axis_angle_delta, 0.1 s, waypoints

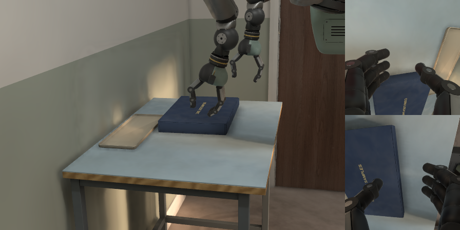R 421 -284 160, 14 2 -99, -98 -14 -14, 69, tips 0 -44 145, 23 43 147, 0 43 147, -23 42 147. L 459 132 138, 32 5 -95, 93 14 33, 44, tips 0 32 145, 23 -30 147, 0 -30 147, -23 -30 147. Base. Camera -16 1508 535, 37 -88 -28, -92 -38 -4

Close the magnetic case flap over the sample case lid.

done
